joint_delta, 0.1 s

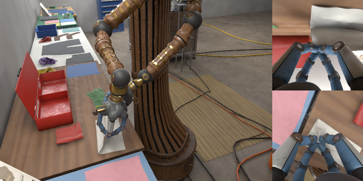R joints -18 -55 62 107 31 -77 -156, -15 -745 945, -16 -24 -96, -49 86 -13, 3, tips 0 -12 176, 11 3 174, -1 11 175, -10 -1 173. L joints -68 59 -115 49 48 6 -17, -148 -577 941, -57 -63 -53, 78 -20 -60, 3, tips 0 12 175, 10 2 174, -2 -10 174, -12 1 175. Torso joints 621. Base. Camera 443 -1317 1599, -41 76 -51, 89 45 -3

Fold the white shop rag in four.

R507517477502456506516497t500507496i488497493m500487492r510500494 L499505472495502511516497t500493496i490498493m502511493r513499492 B500500500
